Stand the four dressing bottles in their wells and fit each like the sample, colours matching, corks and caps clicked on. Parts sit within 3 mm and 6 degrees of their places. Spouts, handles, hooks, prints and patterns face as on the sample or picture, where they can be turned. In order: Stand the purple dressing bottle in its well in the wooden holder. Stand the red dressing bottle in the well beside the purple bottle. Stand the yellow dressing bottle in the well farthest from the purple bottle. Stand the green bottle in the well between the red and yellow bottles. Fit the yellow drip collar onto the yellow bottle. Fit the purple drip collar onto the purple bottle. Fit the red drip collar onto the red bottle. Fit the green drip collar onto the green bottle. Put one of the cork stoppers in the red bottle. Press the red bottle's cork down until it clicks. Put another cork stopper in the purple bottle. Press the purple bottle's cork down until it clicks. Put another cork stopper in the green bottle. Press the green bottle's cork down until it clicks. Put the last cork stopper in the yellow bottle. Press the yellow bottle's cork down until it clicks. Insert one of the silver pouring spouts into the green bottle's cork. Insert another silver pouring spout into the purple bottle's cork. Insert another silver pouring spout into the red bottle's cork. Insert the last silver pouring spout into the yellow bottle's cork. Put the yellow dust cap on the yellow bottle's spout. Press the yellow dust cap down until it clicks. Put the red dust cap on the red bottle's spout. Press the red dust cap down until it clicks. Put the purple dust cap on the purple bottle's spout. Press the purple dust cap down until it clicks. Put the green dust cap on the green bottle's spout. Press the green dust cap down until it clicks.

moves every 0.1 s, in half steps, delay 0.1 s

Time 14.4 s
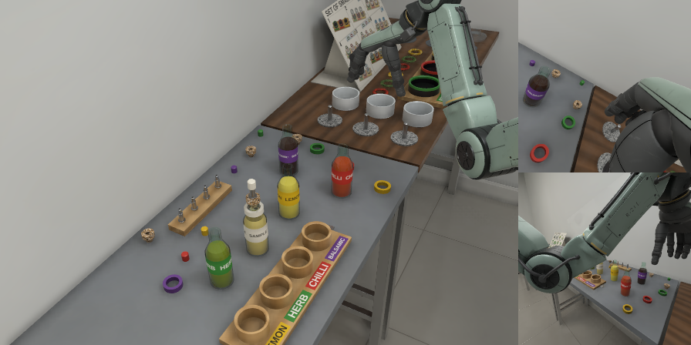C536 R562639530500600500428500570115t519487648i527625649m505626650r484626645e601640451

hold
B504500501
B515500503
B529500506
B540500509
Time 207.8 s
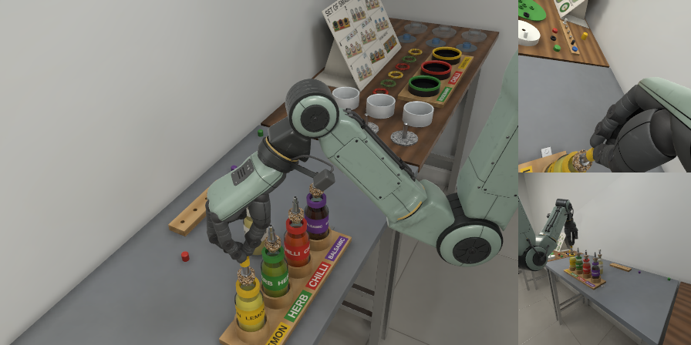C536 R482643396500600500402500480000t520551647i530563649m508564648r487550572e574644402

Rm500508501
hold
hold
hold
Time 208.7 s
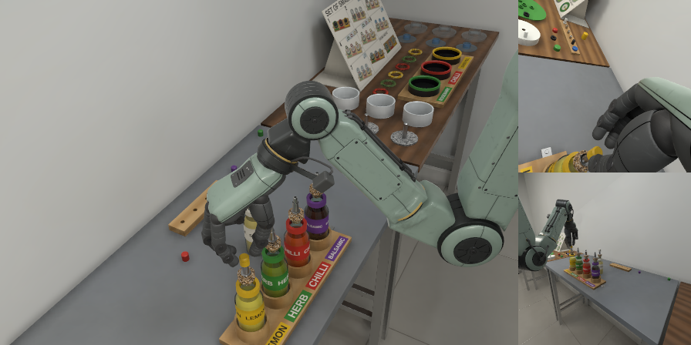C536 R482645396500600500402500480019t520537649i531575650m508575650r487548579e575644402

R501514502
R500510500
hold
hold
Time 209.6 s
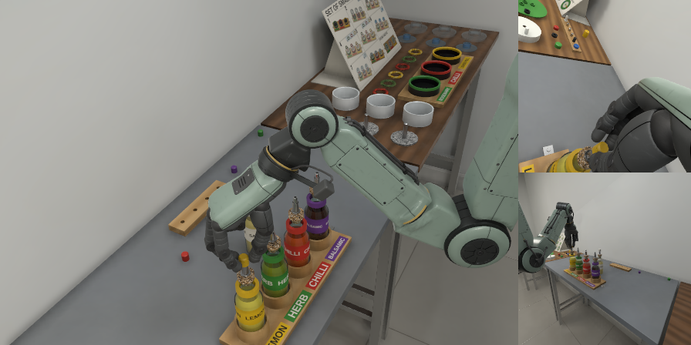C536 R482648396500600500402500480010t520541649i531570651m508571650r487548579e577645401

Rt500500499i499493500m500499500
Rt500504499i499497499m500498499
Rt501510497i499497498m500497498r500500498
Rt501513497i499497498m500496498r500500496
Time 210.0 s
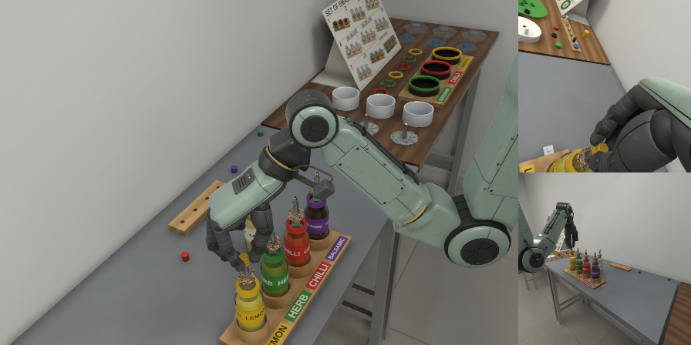C536 R482648396500600500402500480008t519541649i531567651m508570650r487548579e577645401

R500498500i499496498
Ri499495498m500495498r500500496
R501494502i499494498r500500497
R501488502r500500497
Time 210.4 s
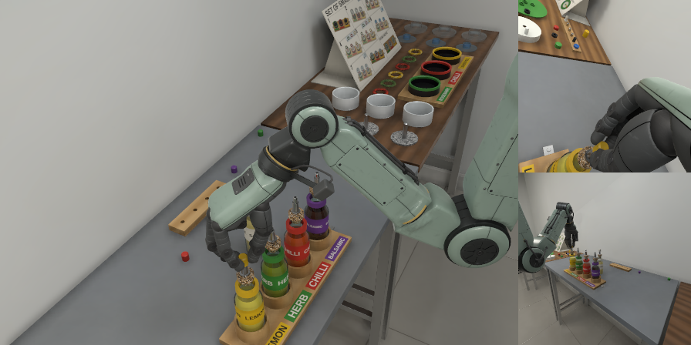C536 R482648396500600500402500480007t520543649i531567650m508570650r487548574e577645401

R500486500r500501497
Rt501512496m499494497r500501497
R500494500t501513496i499493498m499493497r500501497
Rt501514496r500501497
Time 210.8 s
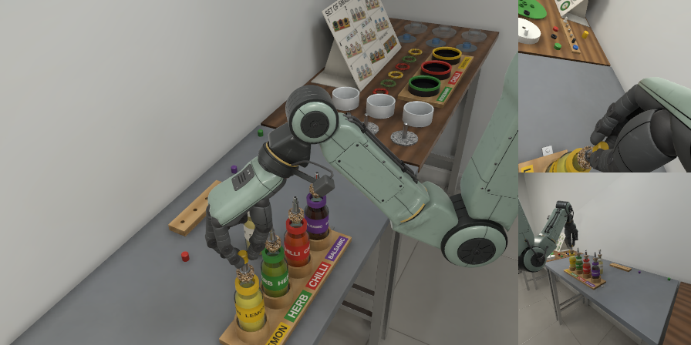C536 R482646397500600500402500480006t520543649i531567650m508570650r487549571e576644402

Ri498493497
R500500500r500501498
R500506500r500502499
R502510499
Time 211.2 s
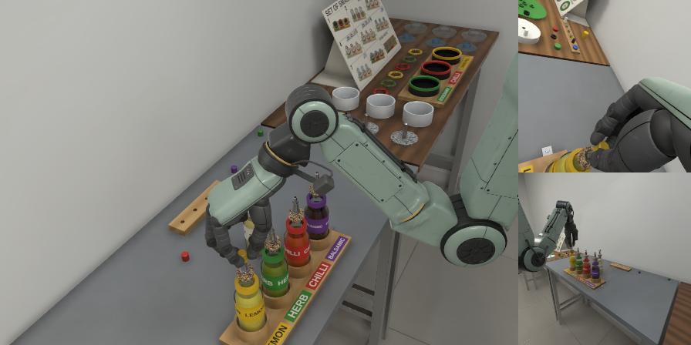C536 R482646397500600500402500480006t520543649i531567650m507570650r487550568e575644402

R502508499
hold
hold
hold
R500502500t500507498i499497499m500496499
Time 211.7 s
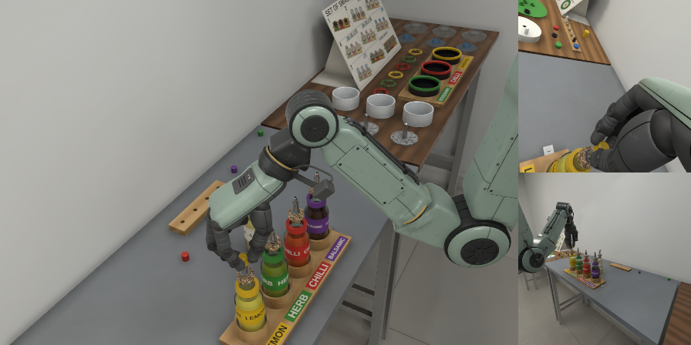C536 R482648396500600500402500480006t520543649i531567650m507570650r487552567e577645401

Rt500499500i500499500m500499500
Ri500501500m500501500
hold
Rt500500499i500501500m500502500
Rt500499500i500501500
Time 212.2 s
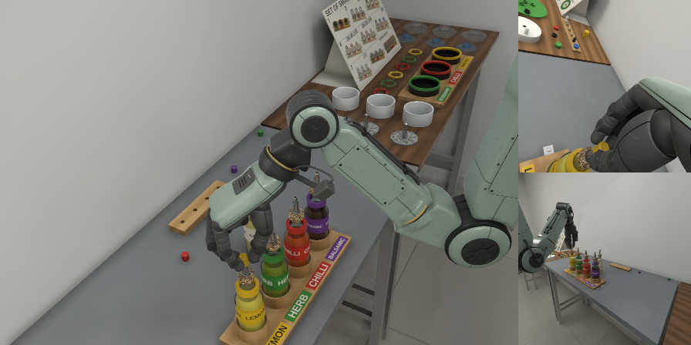C536 R482648396500600500402500480009t519541649i531568650m507571650r487552567e577645401

hold
R501486502t500496500i500505500m500504500
R500470503t500493500i500508500m500507500r500498505
R492460510t500491500i500511500m500510500r500497508
R485462520500496500500t500490500i500511500m500510500r500497508
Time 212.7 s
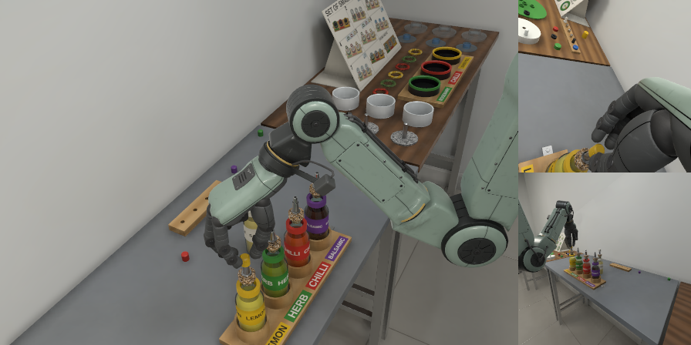C536 R482644397500600500402500480021t519536649i531575650m508577650r487550570e572644402

R469478543500494500500t500492500i500510500m501509500r500499506
R454500566502492499500m501505500r500500504
R447520578502488499500m500501500r500500503
R446534579500488500500
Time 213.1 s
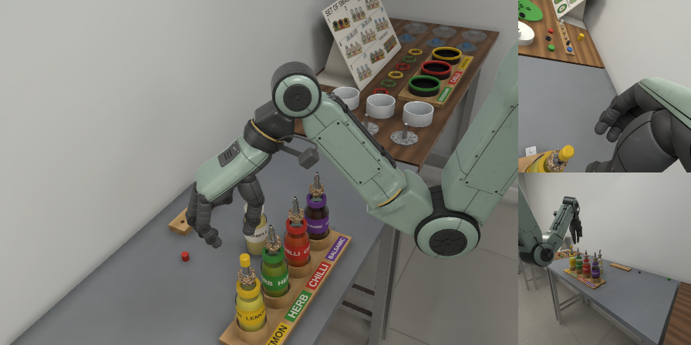C536 R474641408500600500403500474041t519527649i531586650m508587650r487549578e562641408

R446544577500488500500
R448552573501486502500
R449558570501486502500
R449562567501486502500
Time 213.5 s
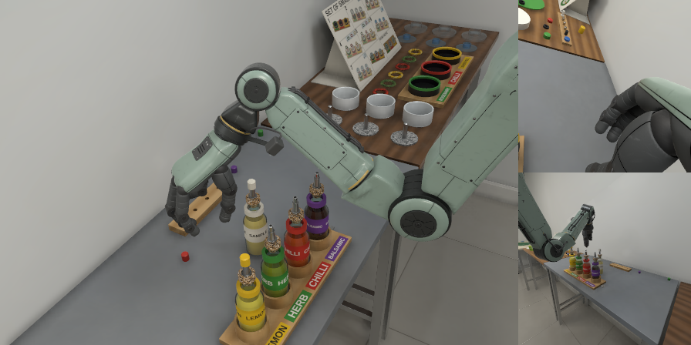C536 R462651425501600500407501464041t519526649i531586650m508586650r487548579e556638415

R451566563501486502500
R453570562501486502500
R456572555501486504500
R458574551501488504500
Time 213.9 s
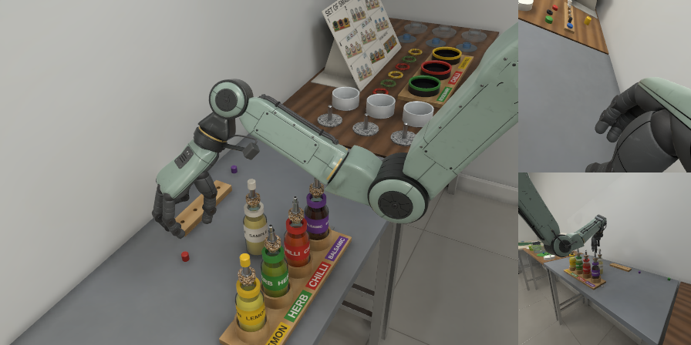C536 R451666439501600500411501454041t519526649i531586650m508586650r487548579e548633422

R463576545501490502500
R469576539501490502500
R476568529501492502500
R487554516
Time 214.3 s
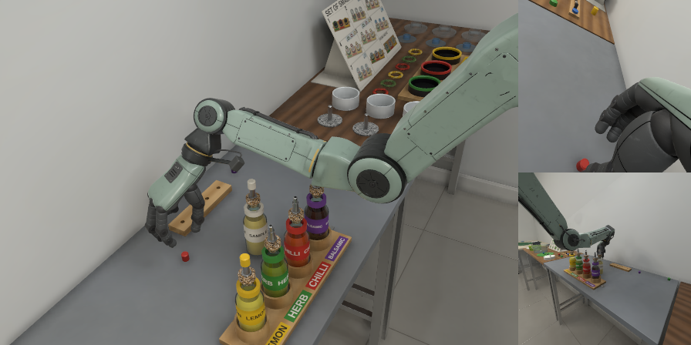C536 R444680448501600499415500447041t519526649i531586650m508586650r487548579e543628428

R495534506504498502500
hold
hold
hold
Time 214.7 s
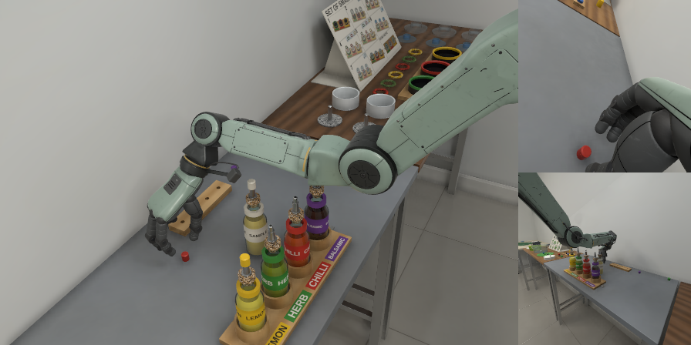C536 R443688450500600500416500445041t519526649i531586650m508586650r487548579e540626430

hold
R502510496t500506500i500496500m500496500
R504520492t500507500i500494500m500494500
R506526491t500507500i500494500m500494500
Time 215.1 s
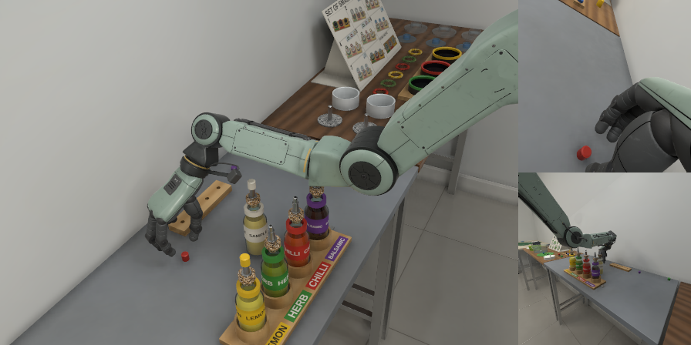C536 R443689450500600501416500445039t519527649i531586650m508586650r487548579e541626429

R505526494t500506500i500494500m500494500
R503524498t500505500i500494500m500494500
R500518500t500505500i500494500m500494500
R500510500t500506500i500494500m500494500
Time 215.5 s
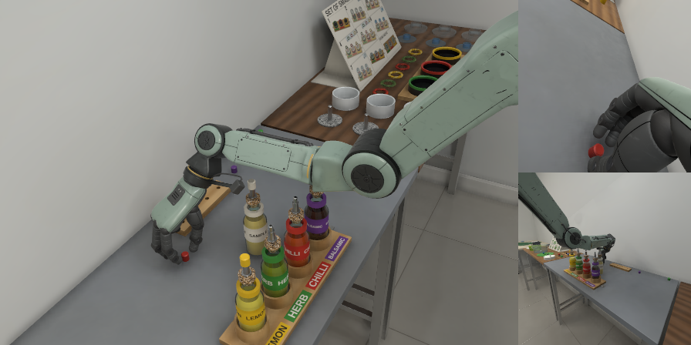C536 R444695448500600501416500445022t519536649i531577650m508577650r487548579e541627428

R500506500t500506500i500494500m500494500
Rt500506500i500494500m500494500
Rt500506499i500494499m500494499
Rt500503499i499498499m500498499
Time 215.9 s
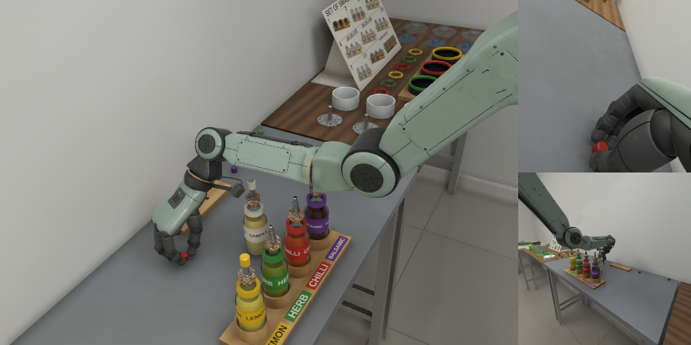C536 R444696448500600501416500445010t519542650i531571651m508570651r487548579e541627428

Rt501508497i499497499m500497498r500500499
Rt501513496i498495498m500495497r500500496
Rt501515495i499493498m500494497
Rr500500496
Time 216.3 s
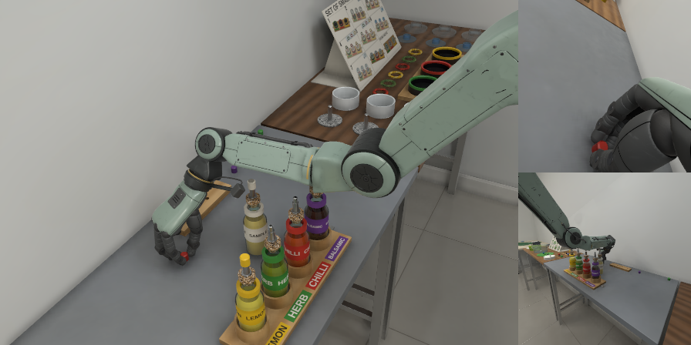C536 R444696448500600501416500445007t520543649i531570650m508569650r487549577e541627428

R500496500t501513496r500500497
R500490500r500500497
R500478500498502501500r500501497
R503464498498506501500
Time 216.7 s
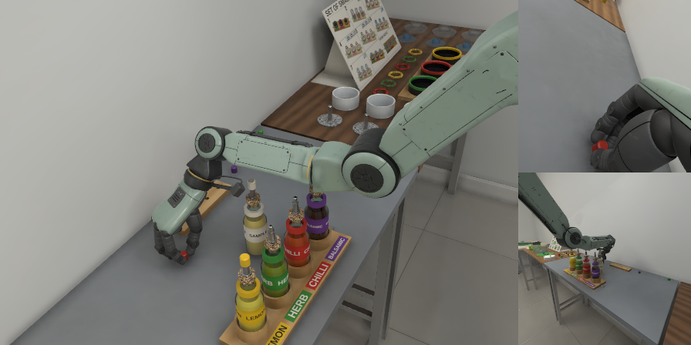C536 R444695448500600501416500445006t520544649i532569650m508569650r487549573e541627428

R512444496500512500500r500501497
R518430495499516498500
R528424491499518498500r500501497
R536424489500520500500
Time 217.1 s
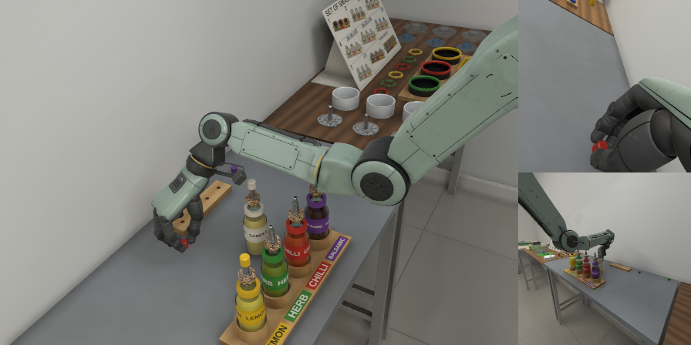C536 R446681448500600500411499454006t520544649i532569650m508569650r487550569e548632425

R544424486500522500500
R553426485499522498500r500501499
R559426483500524497500
R565428484500524497500
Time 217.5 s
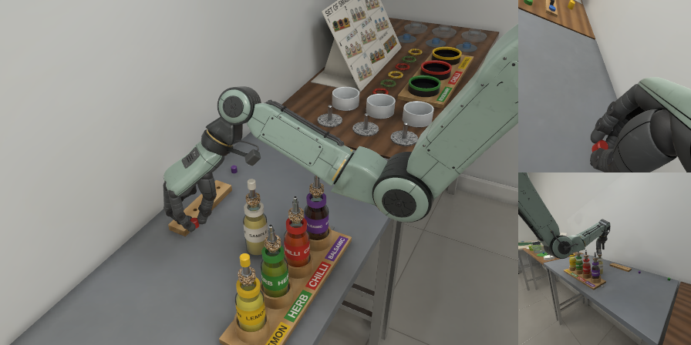C536 R455667445499600500405499468006t520544649i532569650m508569650r487551568e555636421

R571432482499522498500
R576436483499522498500
R579440484499520498500
R582444484498518497500
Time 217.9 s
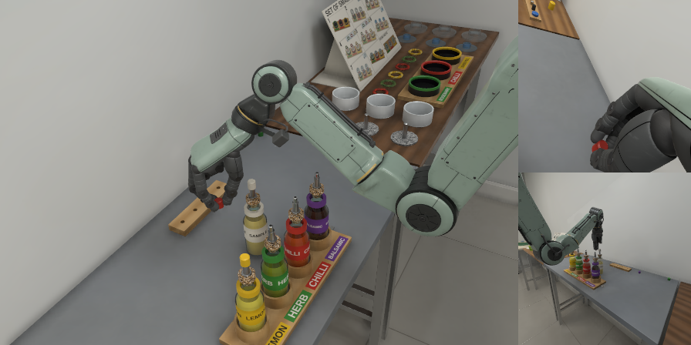C536 R471651441499600501401499485006t520544649i532569650m508569650r487551567e564640416

R585450485498516497500
R590458486500514497500
R591470488500512497500
R587486488498508497500
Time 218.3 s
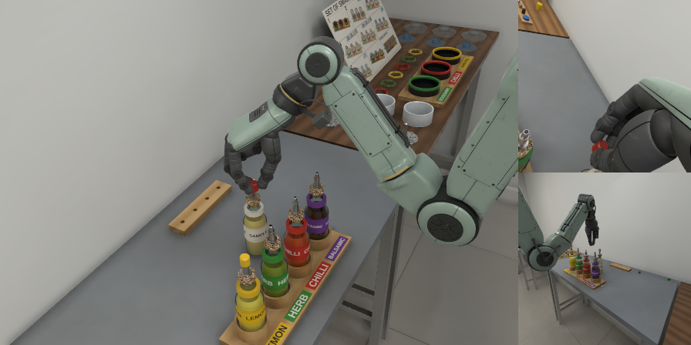C536 R490640438499600501400499498006t520544649i532569650m508569650r487551567e573643412

R573502493498506497500
R545518498
R520524498
R506514498
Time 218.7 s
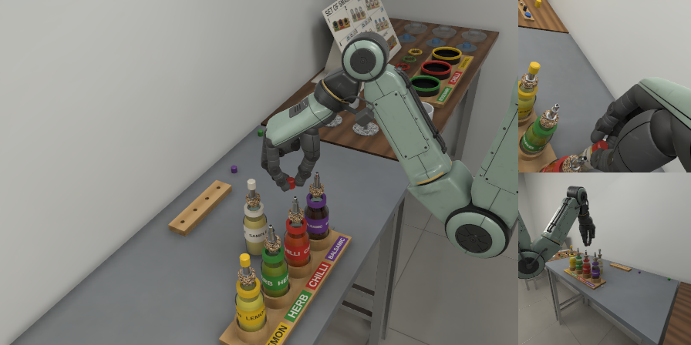C536 R506640436499600500400499503006t520544649i532569650m508569650r487551567e585645406

hold
hold
hold
R502508496
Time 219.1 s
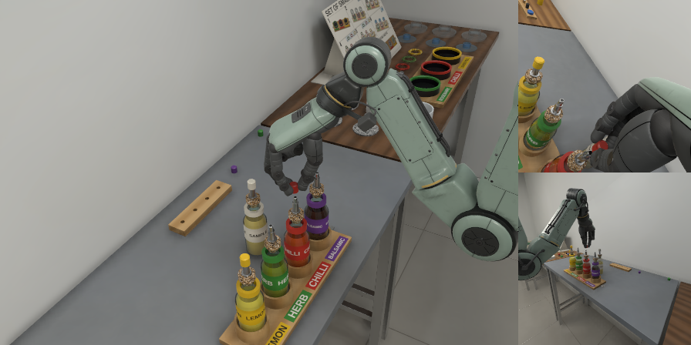C536 R506641436500600500400500503006t520544649i532569650m508569650r487551567e585645406

R503514493
R502514496
R500510500t501512496i498492497
R500508500
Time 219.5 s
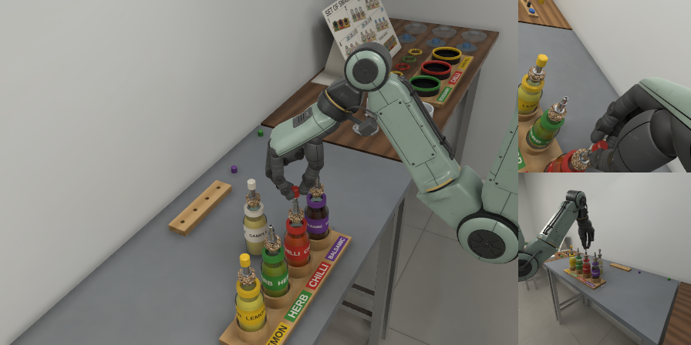C536 R506644435500600500400500503006t520544649i532569650m508569650r487551567e587646404

R500508500
R500512500
R500512500
R500510500
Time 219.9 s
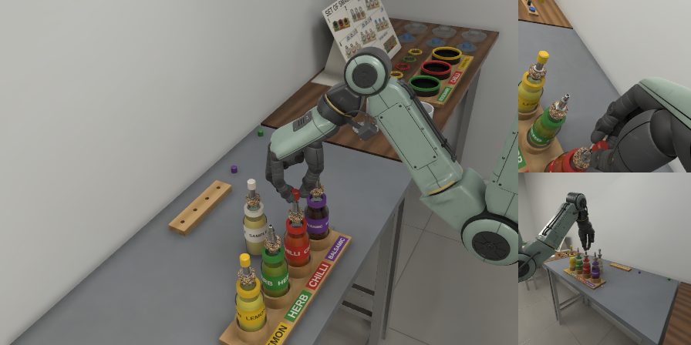C536 R506646435500600500400500503006t519544649i531568650m508569650r487551567e589646403

R500508500
R500506500
hold
hold
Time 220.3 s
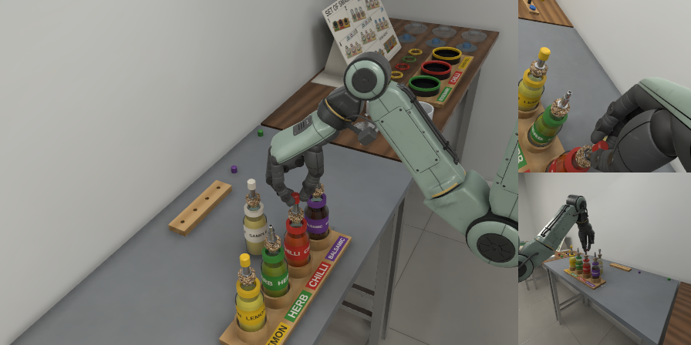C536 R506647435500600500400500503006t519543649i531568650m508569650r487551567e590646402

Rt501506498i499497499m500497499
Rt500499500i500499500m500499500
Ri500501500m500501500
hold
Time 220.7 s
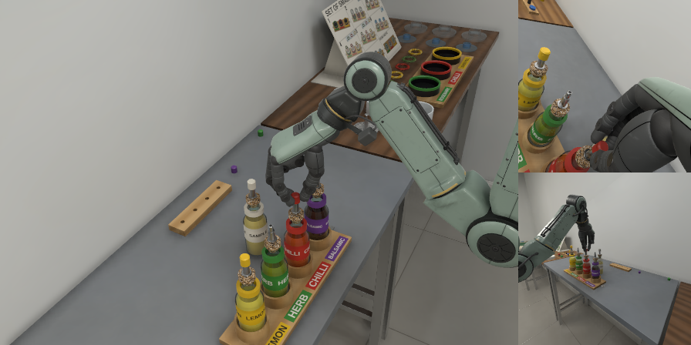C536 R506647435500600500400500503008t519542649i531569650m508569650r487551567e590646402

Rt500500499i500501500m500502500
Rt500499500i500502500
Rt500497500i500503500m500503500
Ri500503500m500503500
Rt500499500m500502500r500499501
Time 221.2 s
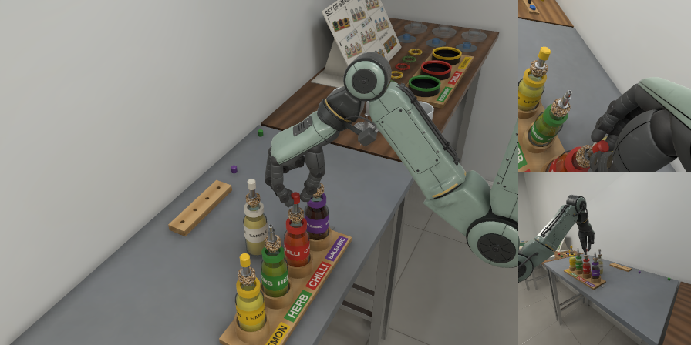C536 R506648435500600500400500503012t519540649i532571650m508572650r487551567e590646402

Rr500498506
R500494500i499500500
R498486501r500499507
R498484501r500499507
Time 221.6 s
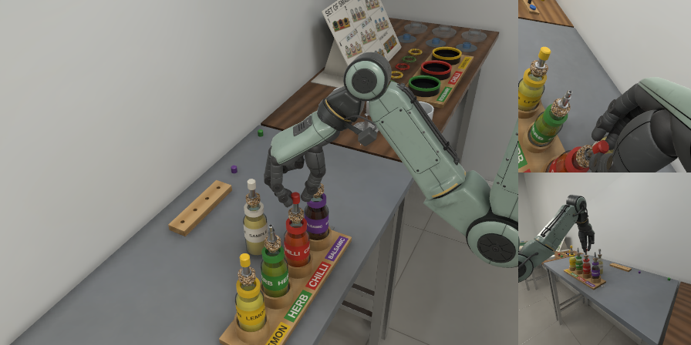C536 R506647435500600500400500503015t519539649i531573650m508574650r487549572e590646402

R497484500
R497490500
R500496500r500500501
Rr500500501
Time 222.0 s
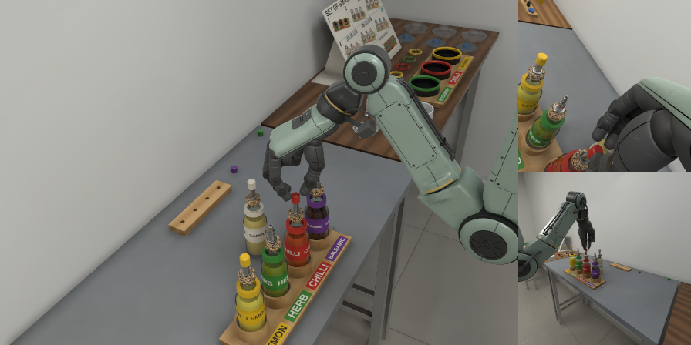C536 R506644435500600500400500503015t519539649i531573650m508574650r487548579e588646404

hold
hold
Rt500503500i500496500m500496500
Rt500505500i500495500m500495500
Ri500494500m500495500
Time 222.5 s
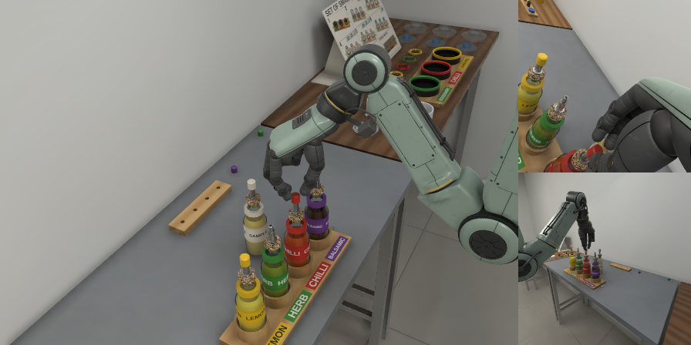C536 R506644435500600500400500503012t519541649i531571650m508572650r487548580e588646404

Rt500504500i500494500m500495500
Rt500504500i500494500m500495500
Rt500504500i500495500m500495500
Rt500502499i500498499m500498499
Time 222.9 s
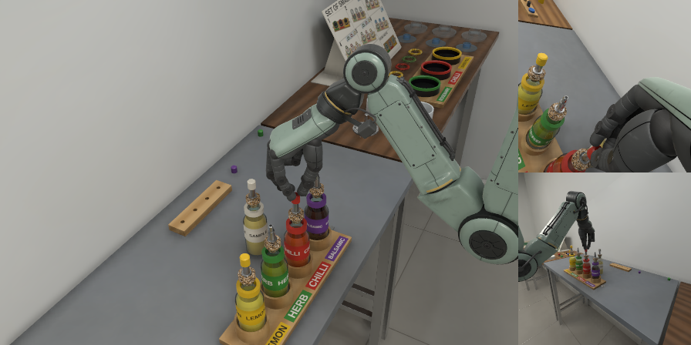C536 R506644435500600500400500503002t519545649i531565651m508566651r487548580e588646404

R500504500t501508497i499497498m500496497r500500498
R500510500t502514495i498495497m499494496r500500496
R500518500t502515495m499493496
R500526500t501513496r500500496
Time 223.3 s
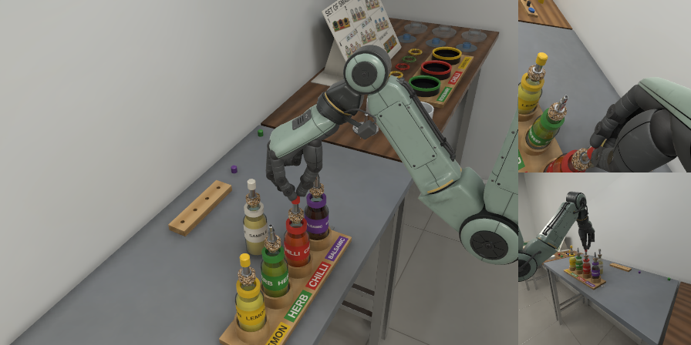C536 R506645435500600500400500503000t520547648i530563649m508566650r487549577e588646404

R500532500t501506498i499496499m500497499r500500497
R500534500t501503499i500498499m501498499r500500497
R498536501r500501498
R498538501
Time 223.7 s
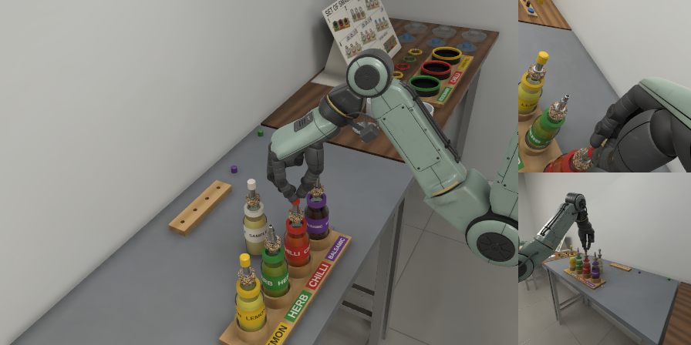C536 R506645435498600500400498503000t520546648i531563649m508565649r487549573e590646403

hold
Ri499498500r500500501
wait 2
R498522501
R498510501
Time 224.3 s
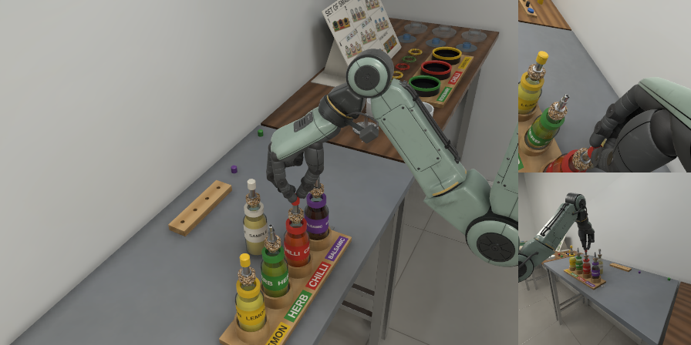C536 R506645435499600500400499503000t520546648i531563649m508565649r487549573e589646403

R498498501
R500490500
R502490499
Rt500504499
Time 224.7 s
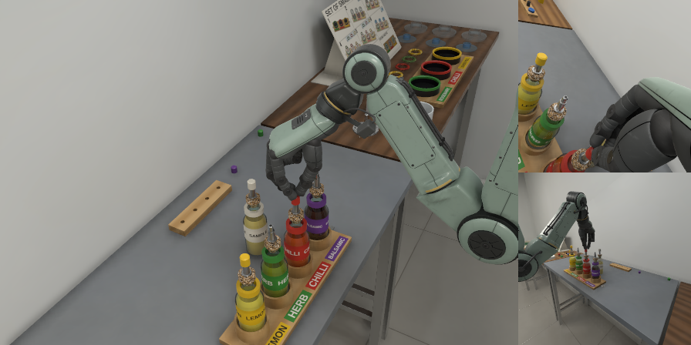C536 R506644435500600500400500503000t520548647i530562649m508564649r487549573e588646404

R500498500t500504499i499498499m499499500
Rt500505499i499497499m499498500r500500499
Rt500505498m500498499r500501499
Rt501506498i499496499m500498499r500501498
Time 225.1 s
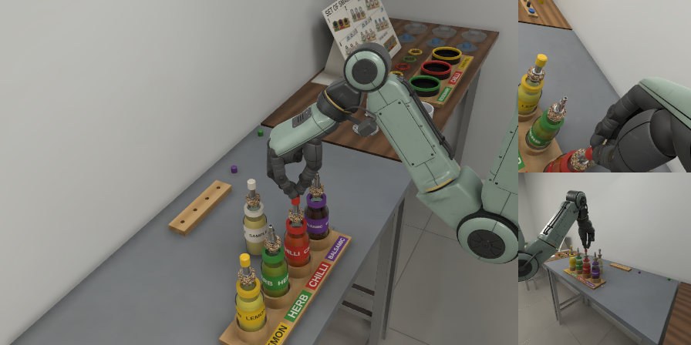C536 R506643435500600500400500503000t520550647i530562649m508563649r487549573e587646404

Rt501504498i500497499m500499499r500500499
Rt500497500i500504500m500505501r500499503
Rt500490501i501510500m500511501r500499506
Rt500487502i500512501m500512502r500499507
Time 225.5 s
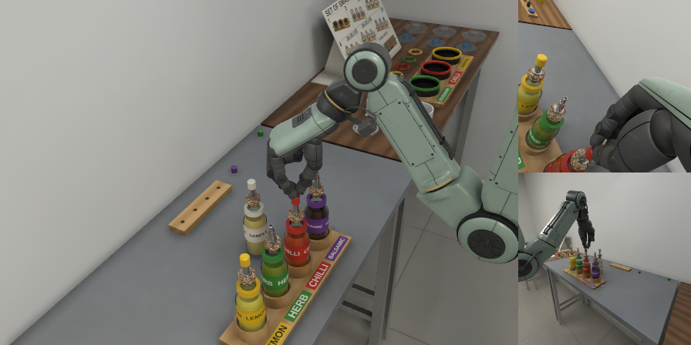C536 R506643435500600500400500503000t520549647i530564649m508565649r487549573e587646404

Rr500499505
hold
hold
hold
R500502500
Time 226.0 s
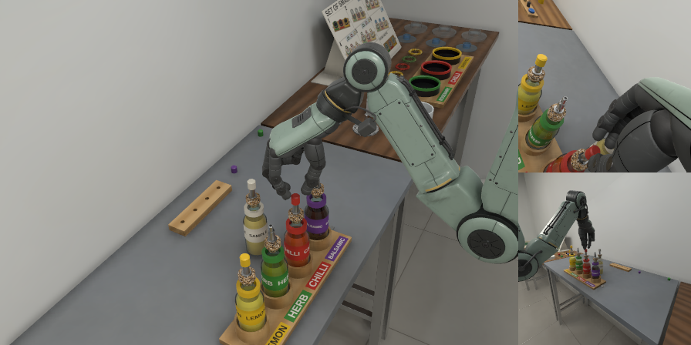C536 R506643435500600500400500503019t520537649i530574650m508575650r487548580e587646404

R499506498
R499510498
R500514500
R500516500
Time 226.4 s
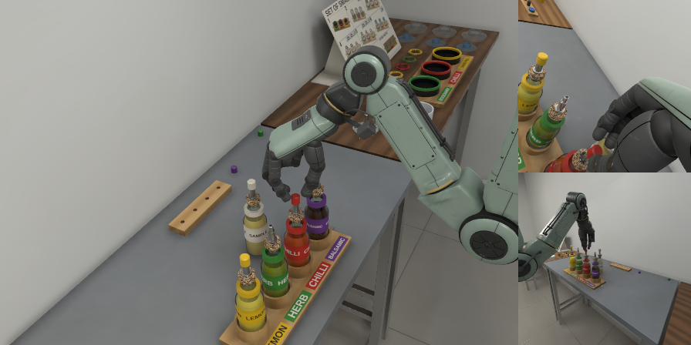C536 R506645435500600500400500503019t520537649i530575650m508575650r487548580e588646403

R500514500
R500510500
hold
hold
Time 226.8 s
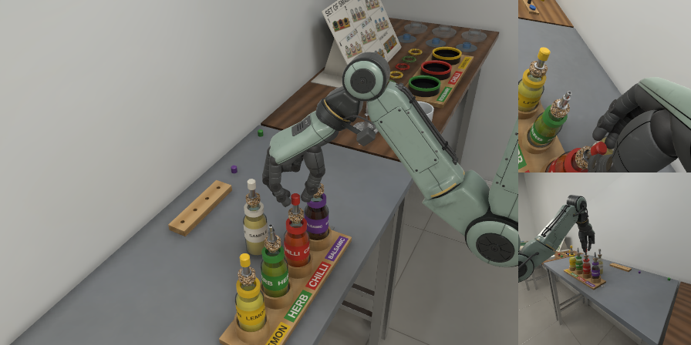C536 R506648435500600500400500503019t520537649i530575650m508575650r487548580e590646402

hold
Rt499504500i500496500m500496500
Rt499506500i500494500m500495500
Ri500494500m500494500
Rt500503500i500494500m500494500
Rt500500499i500499499m500494499
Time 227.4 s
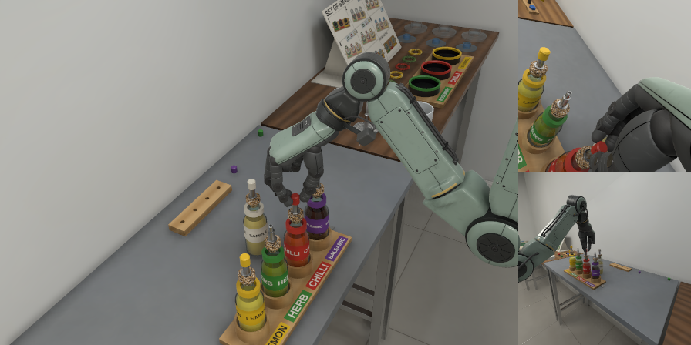C536 R506648435500600500400500503011t519540649i531570651m508570650r487548580e590646402

Rm500494499
Rt501507498i499495499m500499499
Rt501512497i499493498m500498498r500500497
Rt501510498i500495499m500500499r500500496
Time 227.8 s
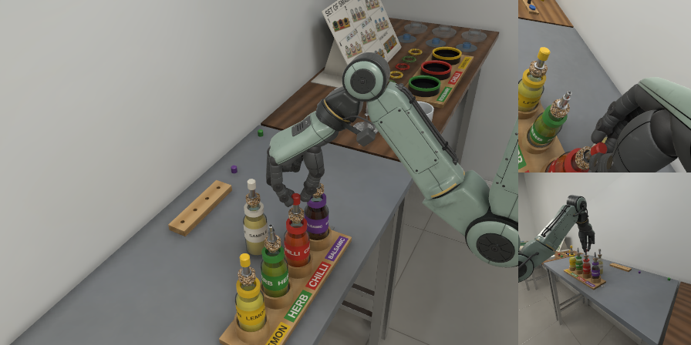C536 R506648435500600500400500503009t519539649i531569650m508566650r487548580e590646402

R502498499t501509498i499495498m500497498
R502494499t501510497i499494498m500496498r500500496
R502488499
R500486500t501512497i498493498m500495498r500500497
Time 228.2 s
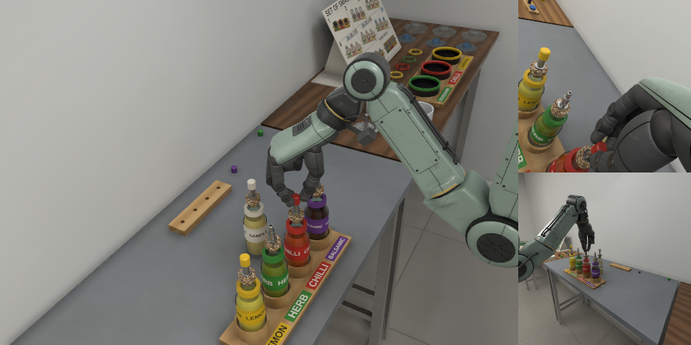C536 R506647435500600500400500503007t519541649i531568650m508568650r487548575e590646402

Rt501513497r500501497
R500494500t502514496i498492497m499494497r500501497
Rr500501497
Rr500501497
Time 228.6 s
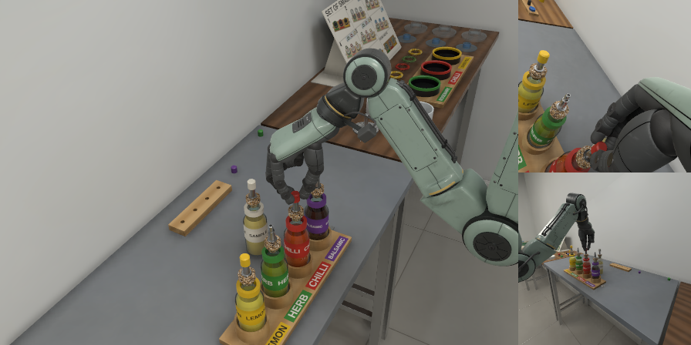C536 R506646435500600500400500503007t519542649i531568651m508568650r487549571e589646403

R500500500
R500506500
R500510500i498491497r499502499
R500508500
